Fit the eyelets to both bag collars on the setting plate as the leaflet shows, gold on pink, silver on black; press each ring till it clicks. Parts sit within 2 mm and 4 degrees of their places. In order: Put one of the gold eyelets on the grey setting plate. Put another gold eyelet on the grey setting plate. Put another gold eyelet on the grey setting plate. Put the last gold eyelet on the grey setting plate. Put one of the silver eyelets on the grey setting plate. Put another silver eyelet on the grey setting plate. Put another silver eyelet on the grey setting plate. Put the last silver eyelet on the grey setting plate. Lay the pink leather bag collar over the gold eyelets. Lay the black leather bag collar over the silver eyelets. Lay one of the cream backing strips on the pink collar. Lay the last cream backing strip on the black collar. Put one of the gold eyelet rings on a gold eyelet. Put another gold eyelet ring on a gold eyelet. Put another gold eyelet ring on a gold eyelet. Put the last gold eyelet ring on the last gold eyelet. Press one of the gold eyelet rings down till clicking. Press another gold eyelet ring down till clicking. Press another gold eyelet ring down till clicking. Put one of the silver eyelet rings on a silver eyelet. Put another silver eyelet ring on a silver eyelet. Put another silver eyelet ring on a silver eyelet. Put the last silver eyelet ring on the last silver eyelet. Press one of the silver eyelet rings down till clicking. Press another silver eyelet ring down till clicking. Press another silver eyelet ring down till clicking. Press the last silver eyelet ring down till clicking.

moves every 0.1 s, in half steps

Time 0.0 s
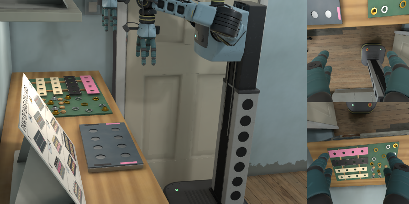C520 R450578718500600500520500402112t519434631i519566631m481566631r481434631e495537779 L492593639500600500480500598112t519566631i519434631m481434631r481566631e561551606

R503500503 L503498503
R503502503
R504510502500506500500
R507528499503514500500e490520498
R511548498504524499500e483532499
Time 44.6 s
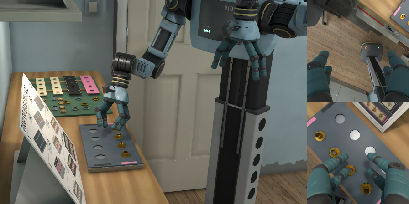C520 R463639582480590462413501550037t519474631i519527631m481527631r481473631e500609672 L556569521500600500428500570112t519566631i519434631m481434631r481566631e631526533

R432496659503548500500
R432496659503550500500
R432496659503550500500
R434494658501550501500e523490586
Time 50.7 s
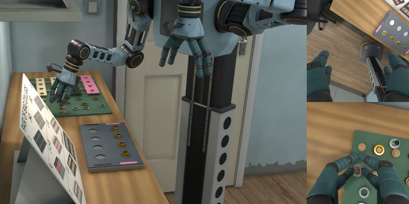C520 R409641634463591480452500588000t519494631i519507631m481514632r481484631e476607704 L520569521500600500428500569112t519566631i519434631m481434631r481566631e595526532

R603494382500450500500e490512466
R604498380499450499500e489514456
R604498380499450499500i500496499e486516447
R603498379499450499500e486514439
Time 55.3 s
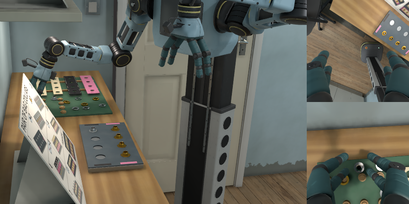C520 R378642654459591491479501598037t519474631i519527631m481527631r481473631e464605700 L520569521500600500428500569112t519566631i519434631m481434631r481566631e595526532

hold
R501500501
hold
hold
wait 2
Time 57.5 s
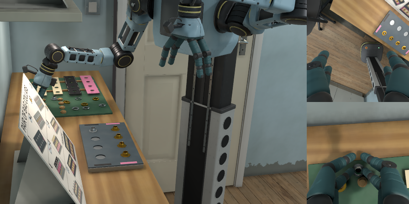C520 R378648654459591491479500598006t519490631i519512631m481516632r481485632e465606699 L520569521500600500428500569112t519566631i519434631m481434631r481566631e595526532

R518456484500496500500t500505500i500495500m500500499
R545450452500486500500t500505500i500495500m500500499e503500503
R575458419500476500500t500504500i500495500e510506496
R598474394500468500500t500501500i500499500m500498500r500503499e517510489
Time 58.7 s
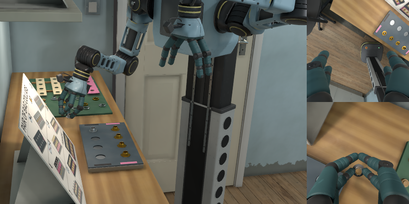C520 R425640601468591472434499575000t519495631i519507631m481516631r481486631e471611686 L520569520500600500428500569112t519566631i519434631m481434631r481566631e595526532

R614500376499464499500e510508422
R613498378499464499500e510504417
R607500383499466499500e511498418
R590500403497470500500
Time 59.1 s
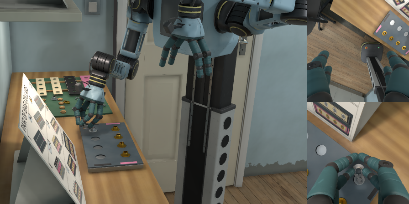C520 R444640580475591467420499560000t519495631i519507631m481516631r481486631e473612672 L520569520500600500428500569112t519566631i519434631m481434631r481566631e595527532

R568500426497476500500
R540500457
R519500482499492499500
Rt500502499i500497498
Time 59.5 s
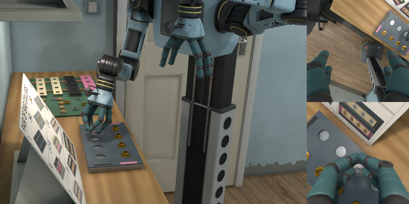C520 R451641572477591464415500553000t519495631i519507631m481516631r481486631e474612665 L520569520500600500428500569112t519566631i519434631m481434631r481566631e595526532

hold
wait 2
R501498501
R501500501
R501508501
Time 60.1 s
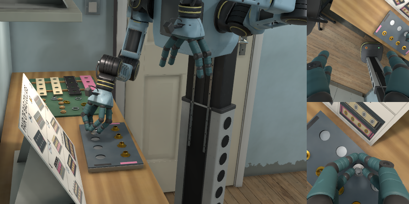C520 R451640572478591464415500553000t519495631i519508630m481516631r481486631e474612665 L520569520500600500428500569112t519566631i519434631m481434631r481566631e595526532

R500518503
R500526503
R500528503
R500522503
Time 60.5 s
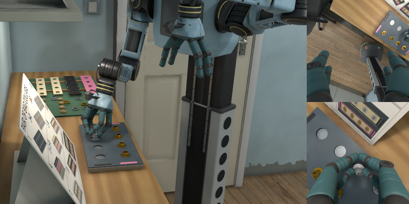C520 R451644572478591464415500553000t519495631i519508630m481516631r481486631e475612666 L520569520500600500428500569112t519566631i519434631m481434631r481566631e595526532

R500516503
hold
R500504503
hold
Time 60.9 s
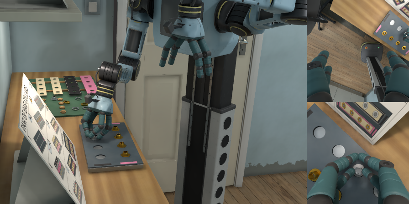C520 R451646572478591464415500553000t519495631i519508630m481517631r481486631e475612666 L520569520500600500428500569112t519566631i519434631m481434631r481566631e595526532

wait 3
Rt500501499
hold
hold
R498498504t500500499i500499499m500496499r500504499
R498496504t500491501i500507501m500502500r500497500
R500494503t500482501i500516501m500508500r500490500
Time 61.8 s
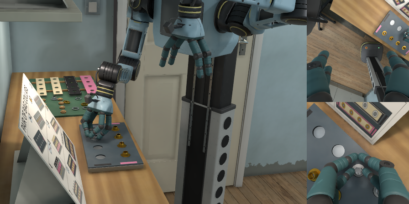C520 R451646572478591464415500553000t519492630i519508630m481517631r481486631e475612666 L520569520500600500428500569112t519566631i519434631m481434631r481566631e595526532

R498490504t500481501i500518501m500510500r500488500
R494476511500502500500m500509500r500490500
R482462528500508500500r500493500
R456464561500516500500m500502500r500497500e485502533
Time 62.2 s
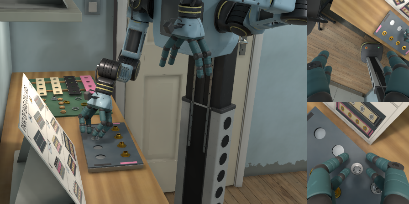C520 R450643574477591464416500554035t519474631i519525631m481526631r481474631e475612667 L520569520500600500428500569112t519566631i519434631m481434631r481566631e595526532

R428476592500526500500e482502560
R407488617500532500500e485502577
R399496630500536500500e490498583
R395498634501538501500e493494583
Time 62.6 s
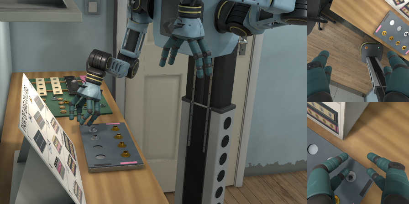C520 R436640591472591468426501567037t519473631i519526631m481527631r481473631e472612679 L520569520500600500428500569112t519566631i519434631m481434631r481566631e595527532

R395498634501538501500e495490579
R395500634501538501500e496486572
R394500635501538501500e496484566
R394500635501538501500e498484559
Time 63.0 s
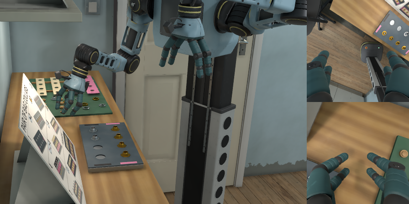C520 R418640614466591475443501582037t519473631i519526631m481527631r481473631e472610693 L520569520500600500428500569112t519566631i519434631m481434631r481566631e595527532

R394500635501538501500e495484551
R395500637501538501500e493484542
R394500635501538501500e489484535
R395500634501540501500e485484528
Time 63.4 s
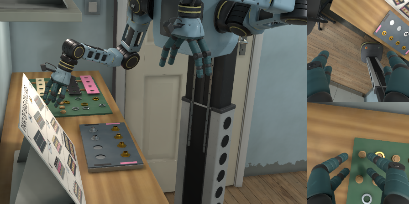C520 R399640637462591483462501592037t519473631i519526631m481527631r481473631e471608701 L520569521500600500428500569112t519566631i519434631m481434631r481566631e595527532

R395498634501540501500
R398500631501538501500
R404502626501536501500
R420508605503530500500
